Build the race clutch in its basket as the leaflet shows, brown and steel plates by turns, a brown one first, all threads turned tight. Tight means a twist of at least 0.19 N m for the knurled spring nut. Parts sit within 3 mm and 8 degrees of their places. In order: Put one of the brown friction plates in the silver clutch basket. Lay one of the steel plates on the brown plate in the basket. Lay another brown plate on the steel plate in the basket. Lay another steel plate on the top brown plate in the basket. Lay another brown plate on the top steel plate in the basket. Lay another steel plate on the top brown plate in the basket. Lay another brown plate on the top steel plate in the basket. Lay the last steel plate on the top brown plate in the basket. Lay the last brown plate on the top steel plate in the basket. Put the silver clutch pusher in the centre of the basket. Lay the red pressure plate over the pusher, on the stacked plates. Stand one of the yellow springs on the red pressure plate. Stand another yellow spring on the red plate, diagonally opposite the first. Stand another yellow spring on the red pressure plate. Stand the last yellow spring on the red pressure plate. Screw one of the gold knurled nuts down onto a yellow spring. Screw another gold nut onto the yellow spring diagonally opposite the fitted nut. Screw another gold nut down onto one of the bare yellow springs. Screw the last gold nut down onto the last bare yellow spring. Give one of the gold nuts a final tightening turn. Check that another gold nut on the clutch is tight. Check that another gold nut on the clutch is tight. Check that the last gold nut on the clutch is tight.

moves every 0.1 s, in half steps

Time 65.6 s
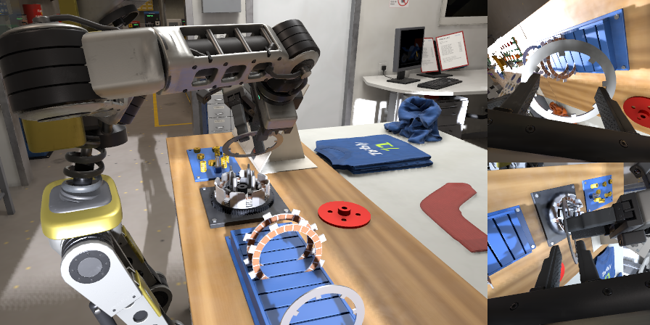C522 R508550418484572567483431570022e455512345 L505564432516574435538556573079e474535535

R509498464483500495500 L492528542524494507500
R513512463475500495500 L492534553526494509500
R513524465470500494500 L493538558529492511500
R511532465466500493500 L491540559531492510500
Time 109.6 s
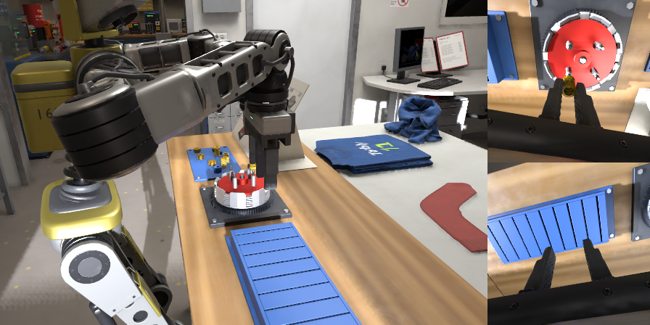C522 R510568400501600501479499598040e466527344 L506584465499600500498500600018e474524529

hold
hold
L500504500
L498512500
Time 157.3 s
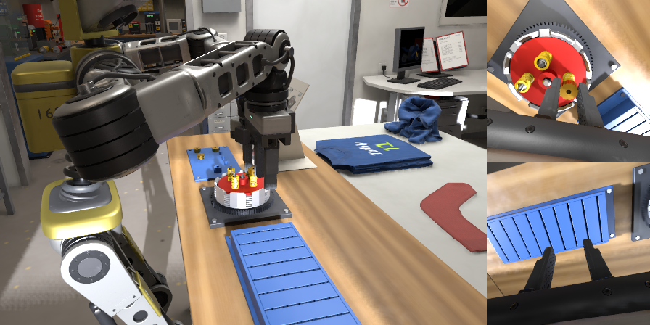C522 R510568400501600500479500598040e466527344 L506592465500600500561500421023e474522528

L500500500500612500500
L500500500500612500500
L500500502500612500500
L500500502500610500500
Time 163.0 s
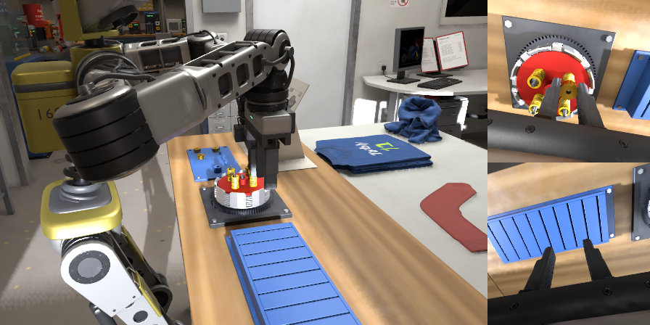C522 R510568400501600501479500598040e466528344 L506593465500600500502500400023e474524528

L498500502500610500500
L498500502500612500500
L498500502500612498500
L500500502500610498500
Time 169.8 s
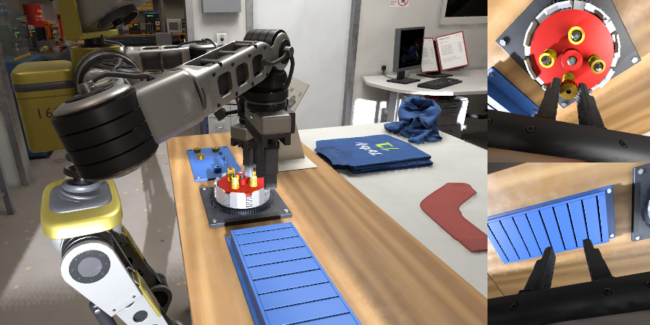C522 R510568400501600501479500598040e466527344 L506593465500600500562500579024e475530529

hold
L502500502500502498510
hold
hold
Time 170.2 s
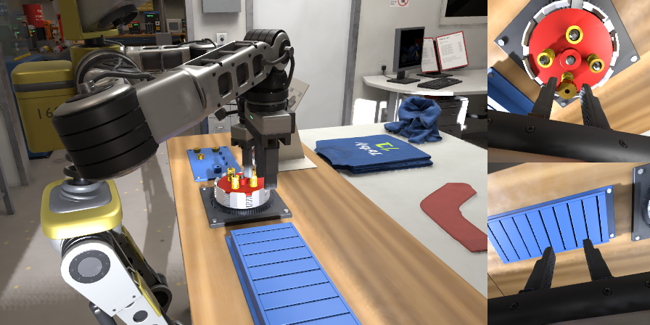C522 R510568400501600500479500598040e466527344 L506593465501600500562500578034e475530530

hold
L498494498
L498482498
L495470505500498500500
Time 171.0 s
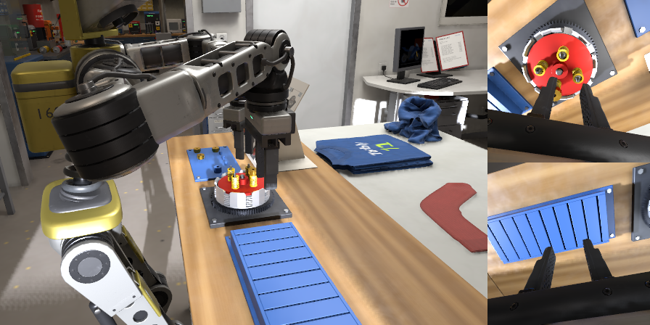C522 R510568400501600501479500598040e466527344 L500584475501600500551500586034e472525539

L442500589500464500500
L443508593500464500500
L448514594500462502500e445496593
L450520596500462502500
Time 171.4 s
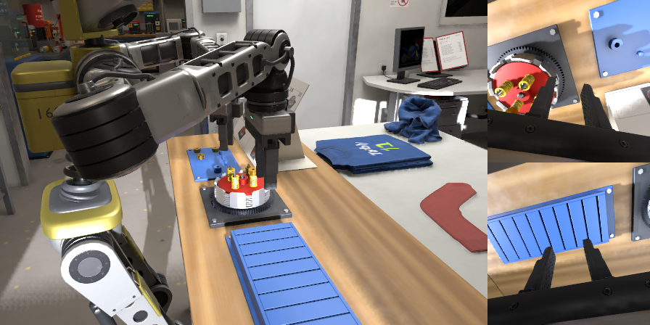C522 R510568400501600501479500598040e466527344 L488586496501600500525500597037e462524560

L454524595500462502500
L456528597500464502500
L456528597500464502500
L456528597500464500500
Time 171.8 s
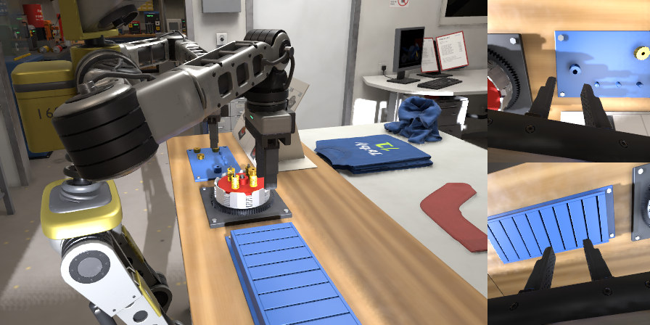C522 R510568400501600501479500598040e466527344 L478592517500600499497501600037e445527577

L456528597500462500500
L456528597500462502500
L458528596500464502500e396506541
L460530588502466500500
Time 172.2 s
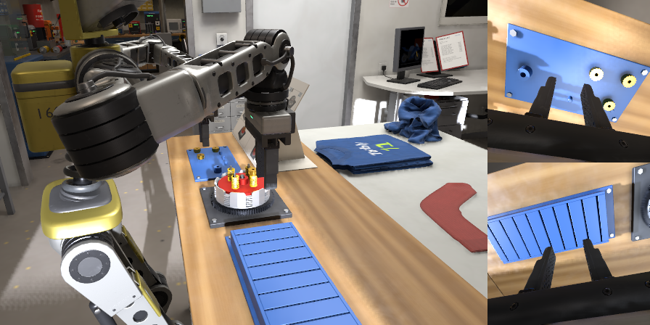C522 R510568400501600501479500598040e466527344 L469598538500600499469501595037e423530589

L468536572502466500500
L477538549500470502500
L489532527500480500500
L496522511500490500500
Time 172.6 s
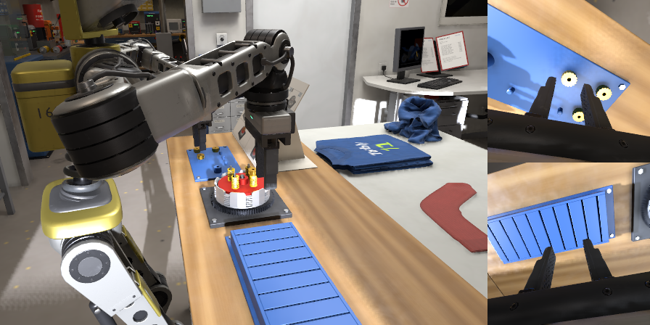C522 R510568400501600500479500598040e466527344 L464605547500600499452501588037e410533592

hold
hold
L502498498502500500500
hold
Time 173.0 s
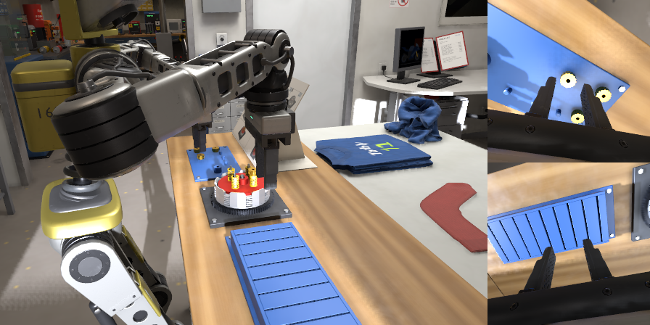C522 R510568400501600500479500598040e466527344 L464606547500600500451500587037e410533592

hold
L500508500
L502518500
L502528500
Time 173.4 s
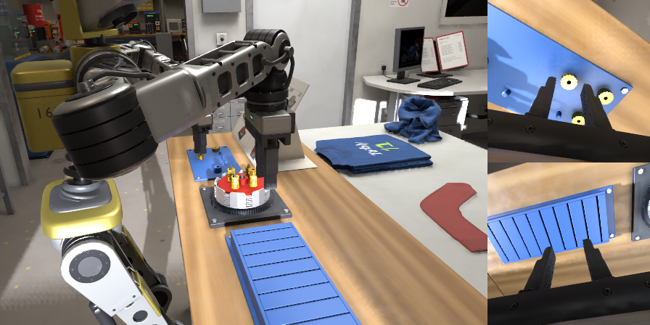C522 R510568400501600500479500598040e466527344 L465608547500600500451500587037e411534592

L500534500
L500528500
L500516498
L500506500
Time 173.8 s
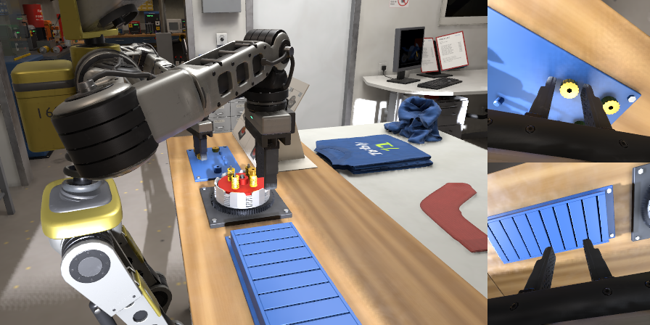C522 R510568400501600500479500598040e466527344 L465613547500600500451500587037e412536591

L500502500
hold
L500500500500500500463
hold
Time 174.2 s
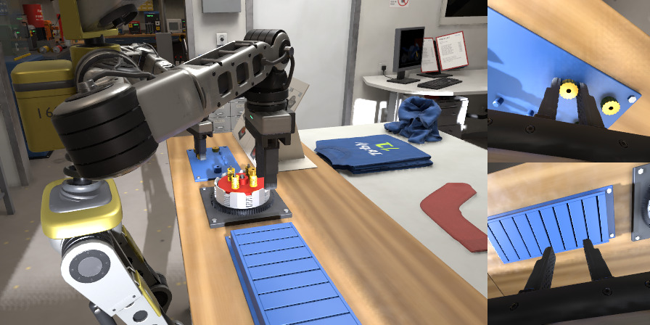C522 R510568400501600500479500598040e466527344 L465613547500600500451500587024e412536591

hold
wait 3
L500498500
L500486500
L502472498
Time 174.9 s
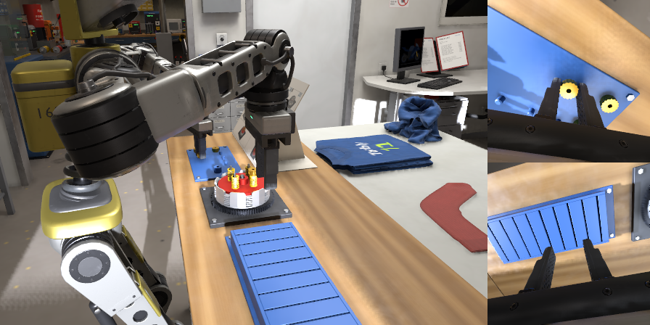C522 R510568400501600500479500598040e466527344 L465611547500600500451500587023e412536591

L504454489500496500500
L508442478500490500500
L517444454500482500500
Re500502500 L527454429500472502500e576478483
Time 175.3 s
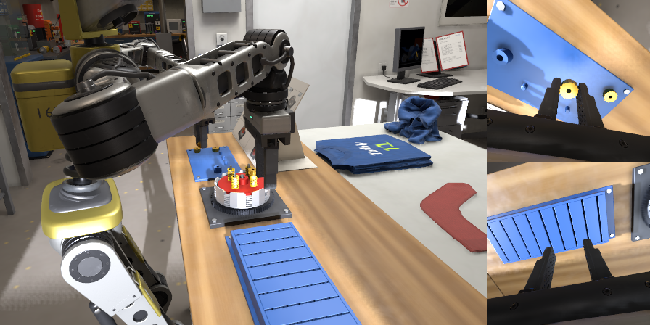C522 R510568400501600500479500598040e466527344 L467600539500600500442500582023e416532591

L534462414500466502500e596476472
L536466407500464500500
L536466405500462498500
L538468403498462498500
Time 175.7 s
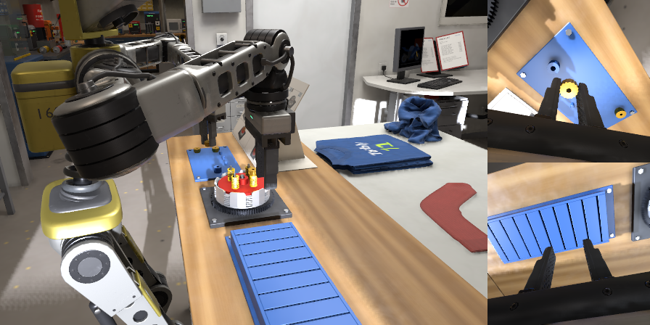C522 R510568400501600500479500598040e466527344 L475592519500600501422500563023e438528583

L538468403498462500500
L536470405500462500500
L534478407500462500500
L533486410500462498500e565488426
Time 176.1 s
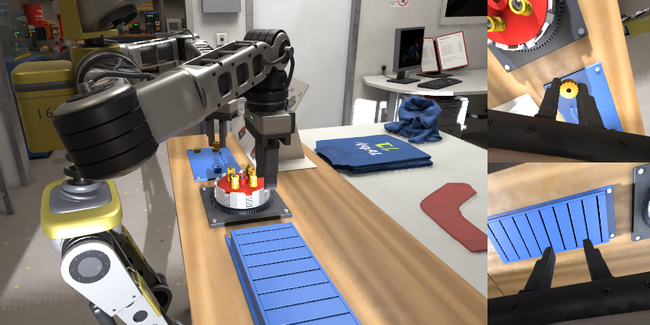C522 R510568400501600500479500598040e466527344 L483587498499600501408499538023e456526567

L534496414498462498500e556490423
L532504416498462498500
L529506421500464500500
L526506427500468500500
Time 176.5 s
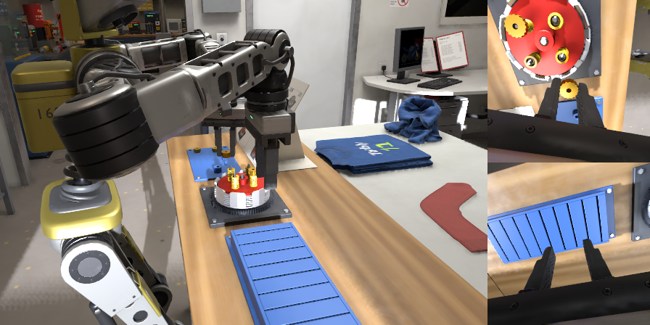C522 R510568400501600500479500598040e466527344 L490587480500600501401499512023e468525550

L522504447500476500500
L514504467500484498500
L507502484498492498500
hold
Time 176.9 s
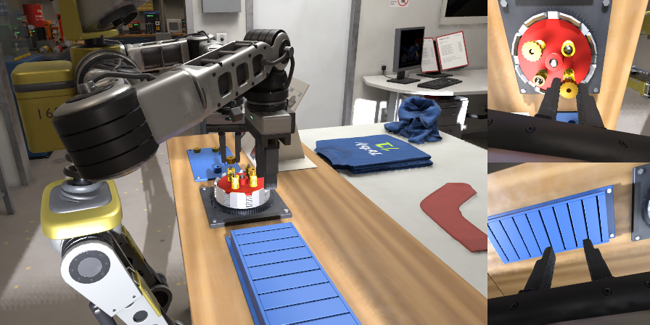C522 R510568400501600500479500598040e466527344 L492588474500600500400500501023e471526542

L500498500500500500500
hold
L500500500
L500506502
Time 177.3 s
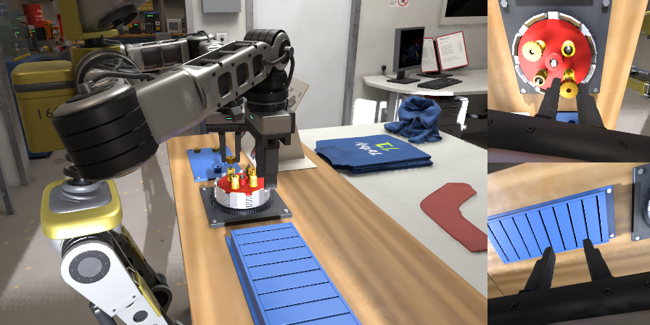C522 R510568400501600500479500598040e466527344 L492588474500600500400500501023e471525542

L498510502
L498516502
L498518502
L500516502
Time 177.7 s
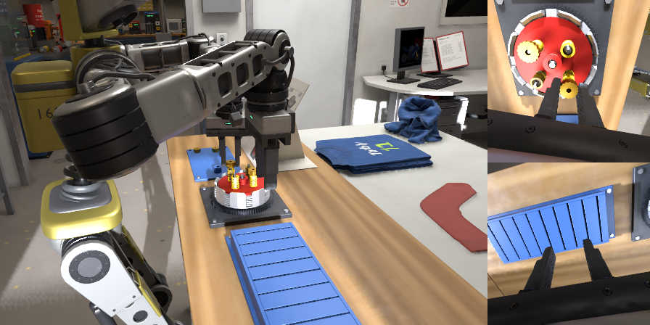C522 R510568400501600500479500598040e466527344 L492591474500600500400500501024e471527542

L500510500500508500500
L500506500502546500500
L500506500500588500500
L500506500500608500500
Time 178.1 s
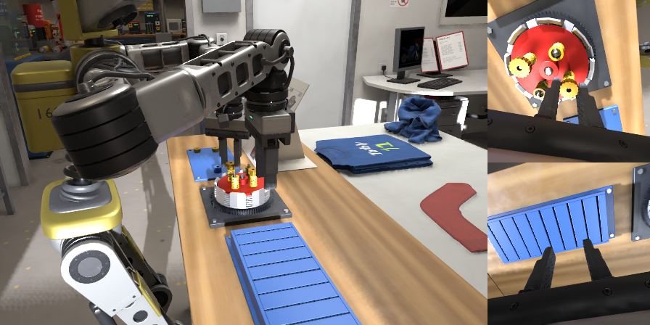C522 R510568400501600500479500598040e466527344 L492592474500600500410500543023e471528542

L500506500500612502500
L500506500500612502500
L500506500500612500500
L500504500500612500500
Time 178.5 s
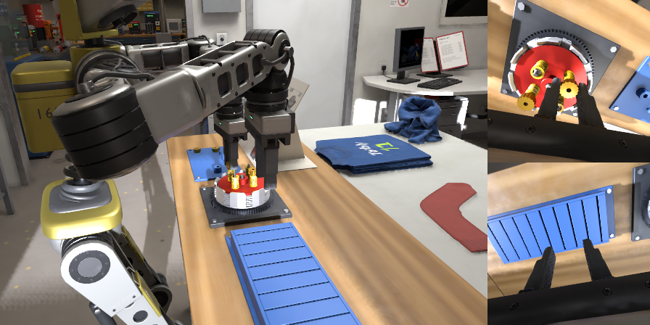C522 R510568400501600500479500598040e466527344 L492592474500600500471500596023e471529542

L500506500500612500500
L500506500500614500500
L500506500502614500500
L500506500502612500500
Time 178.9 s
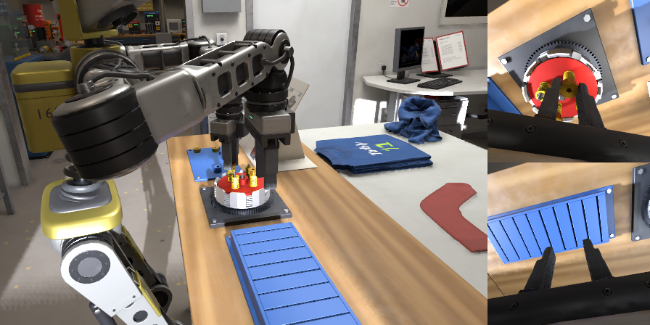C522 R510568400501600500479500598040e466527344 L492592474500600500552500585023e471529542

L500504500500604502500
L500504500500566502500
L500504500502526500500
hold
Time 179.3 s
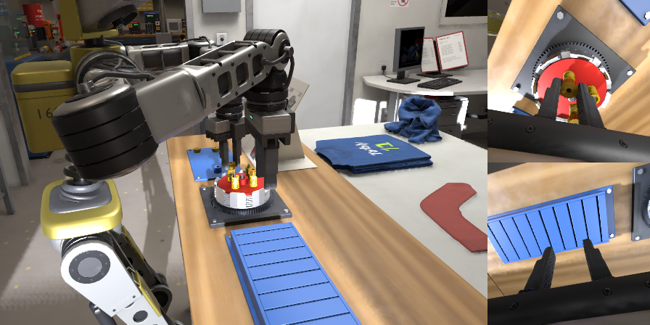C522 R510568400501600500479500598040e466527344 L492592474500600500581500558023e471529542

hold
L500504500500454500510
L500504500500406500500
L500504500500390500500
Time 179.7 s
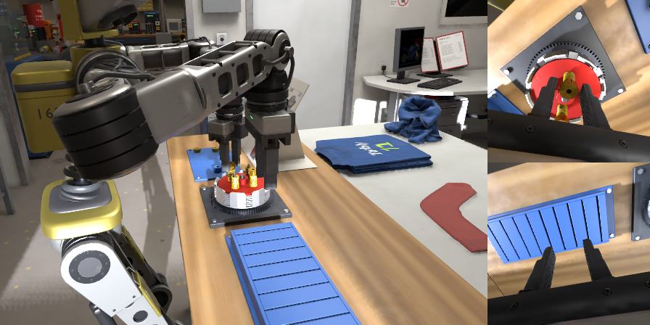C522 R510568400501600500479500598040e466527344 L492592474500600500548500588033e471530542

L500500500500390500500
L500500500500388500500
L500500502500388500500
L500500502500390498500
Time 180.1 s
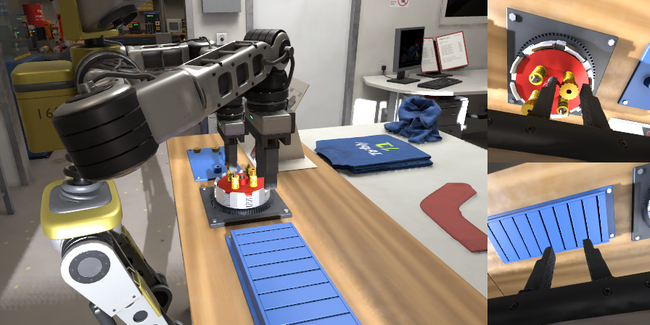C522 R510568400501600500479500598040e466527344 L492592474500600500468500595033e471530542

L500498500502390498500e501490496
L500498500500388500500
L500500500500388500500
L500500500500388500500
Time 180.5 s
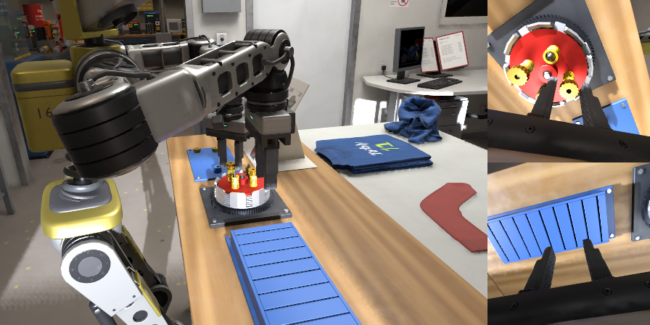C522 R510568400501600500479500598040e466527344 L492592474500600501408500539033e471528542

L500500500500388500500
L500500500500390498500
L500500500500390498500
L500500500500388500500
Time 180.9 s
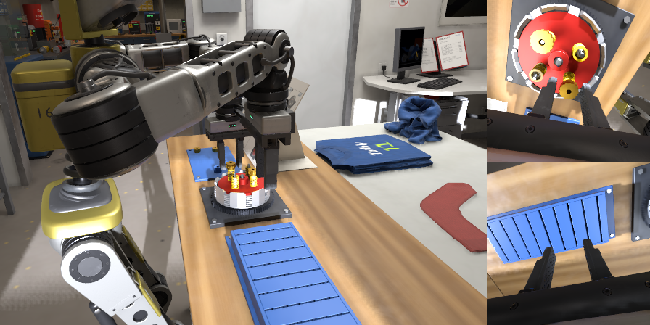C522 R510568400501600500479500598040e466527344 L492592474500600500409500458033e471528542

L500500500500388500500e498490502
L500500500500390500500
L498500500500390500500
L500500500500388500500
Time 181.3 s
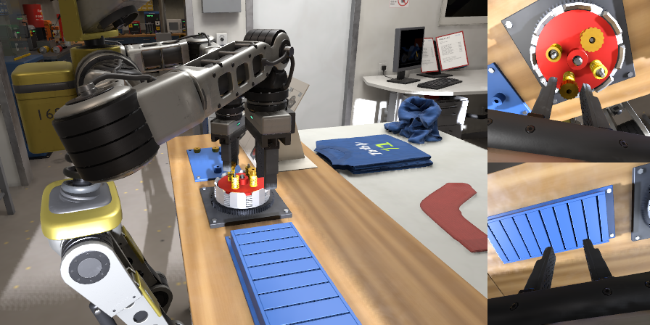C522 R510568400501600501479500598040e466528344 L492592474500600500470500405033e471527542

L500500500500388500500
L500498500500390498500
L500498500500390498500
L500500500500388500500
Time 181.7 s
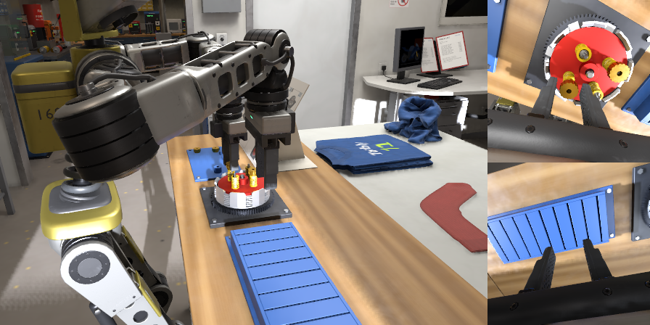C522 R510568400501600501479500598040e466528344 L492592474500600500551500414033e471526542

L500500500500404500467
L500500500500482500500
L500500500500564502500
L498502500500604502500
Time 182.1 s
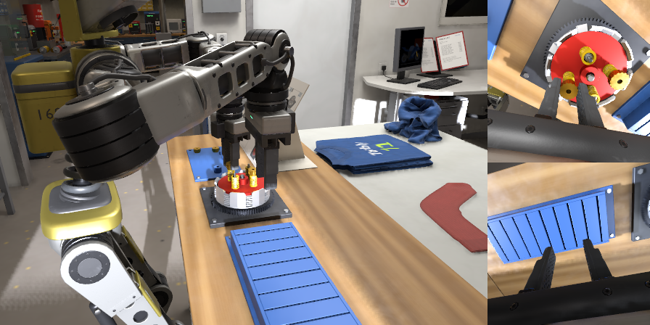C522 R510568400501600500479500598040e466528344 L492592474500600500547500412023e471526542

L498502500500612500500
L498502500500612500500
L498502500500610500500
L498502500500610500500
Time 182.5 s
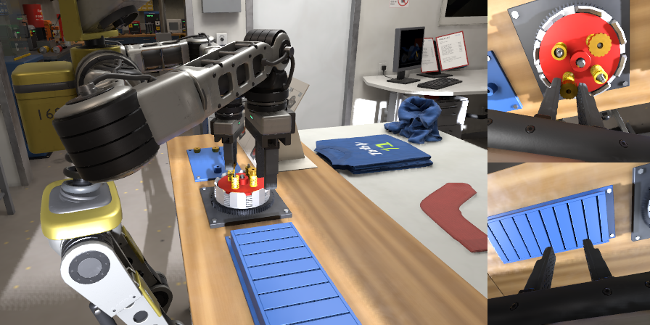C522 R510568400501600501479500598040e466528344 L492592474500600500466500406023e471527542

L498502500500612502500
L498502502500612502500
L498502502500612500500
L498502502500612500500
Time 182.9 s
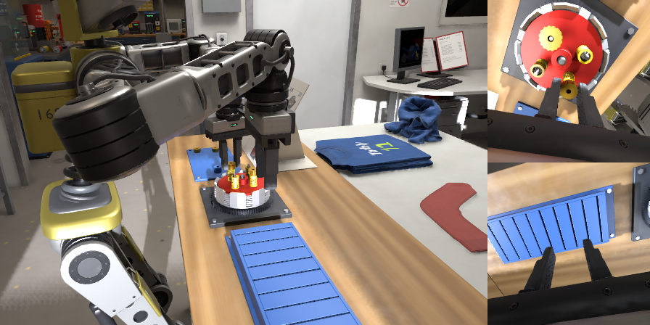C522 R510568400501600501479500598040e466528344 L492592474500600500407500463023e471528542

L498502502500610500500
L498502502502610500500
L500502502502612500500
L500502502500612502500
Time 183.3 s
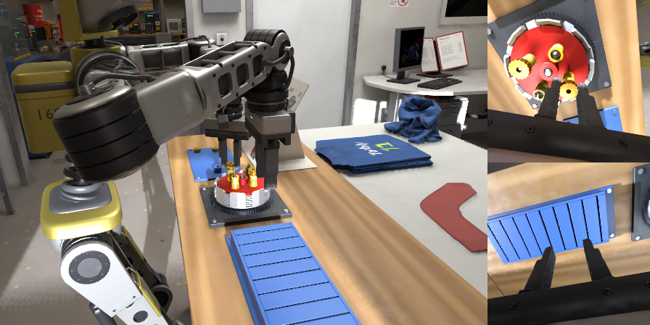C522 R510568400501600501479500598040e466528344 L492592474500600500410500544023e471529542

L500502502500610502500
L500502502500610500500
L500502502500612500500
L500502502502612500500
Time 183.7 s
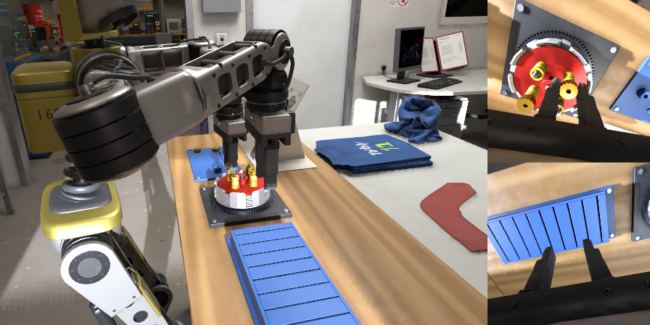C522 R510568400501600501479500598040e466528344 L492592474500600500472500596023e471529542

L500502502502612500500
L500502502500612500500
L500502502500610500500
L500502500502610500500
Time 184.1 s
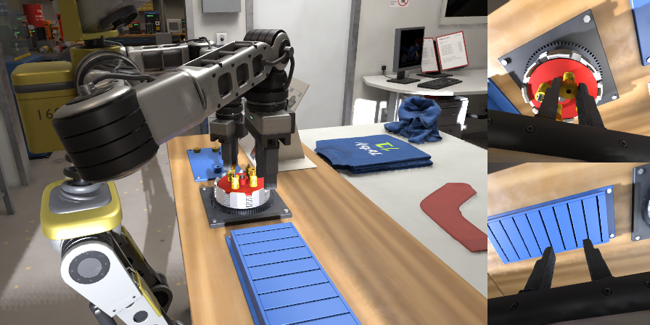C522 R510568400501600501479500598040e466528344 L492592474500600500552500585023e471530543

L500502500502604500500
L500502500500566500500
hold
hold
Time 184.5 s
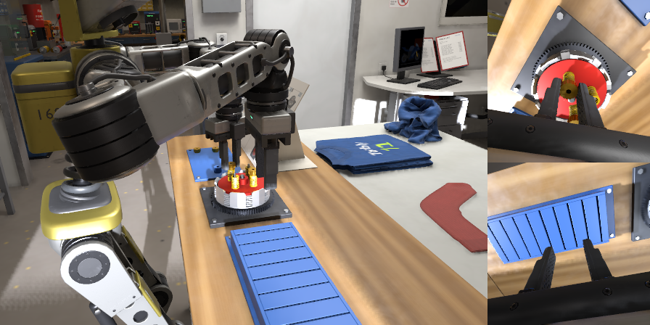C522 R510568400501600500479500598040e466528344 L492592474500600500581500558023e471530543

L500500500500500500500
hold
L500500500500492500510
L500500500500454500500
L500500500500412500500e501492496
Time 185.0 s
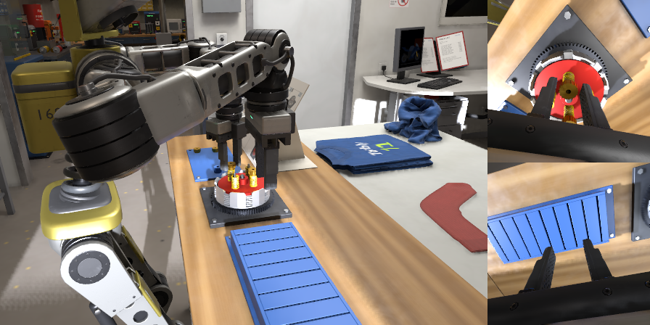C522 R510568400501600500479500598040e466528344 L492592474500600500565500576033e471530543

L500500500500392500500
L500500500500388500500
L500500500500388500500
L500500500500390500500
